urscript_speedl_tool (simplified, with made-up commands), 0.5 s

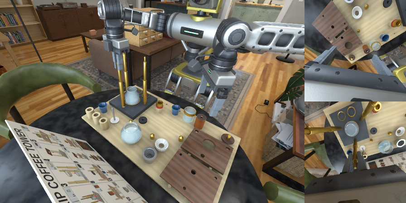R -136 277 566, -1 100 0, 71 0 -71, 13. L 196 291 366, 0 100 0, -2 0 100, 110. Base. Camera 1296, 2 64 77, 100 -4 0

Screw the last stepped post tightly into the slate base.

right: speedl(in_tool([0.000, 0.000, 0.004, 0.00, 0.00, 0.62]), a=5)
right: rq_move(254)
left: speedl(in_tool([0.000, 0.000, 0.000, 0.00, 0.00, 0.00]), a=5)
left: rq_move(0)
set_base([0.000, 0.000, 0.000])
